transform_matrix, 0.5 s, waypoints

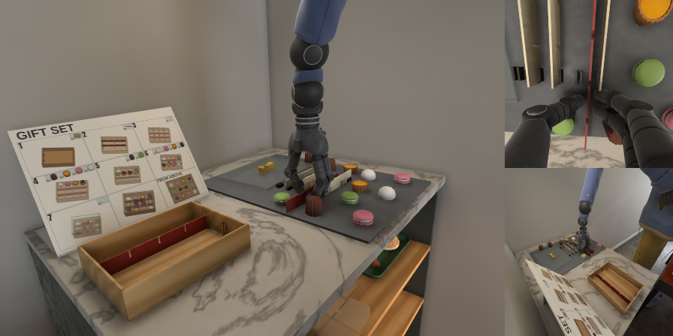R 17 -850 896, 1 0 -100, -56 83 -1, 15, tips 0 -20 177, 15 18 178, -15 18 178. Base. Camera 308 -107 1225, -18 -94 -30, -98 21 -6
matrix: -0.826 -0.563 0.007 0.017 -0.563 0.826 -0.005 -0.850 -0.003 -0.008 -1.000 0.896; gripper: 0.015; thumb: 0.000 -0.020 0.177; index: 0.015 0.018 0.178; middle: -0.015 0.018 0.178
base: 0.000 0.000 0.000

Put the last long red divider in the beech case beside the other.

matrix: -0.826 -0.563 0.000 0.017 -0.563 0.826 -0.002 -0.850 0.001 -0.002 -1.000 0.897; gripper: 0.006; thumb: 0.000 -0.015 0.177; index: 0.015 0.013 0.178; middle: -0.015 0.014 0.178
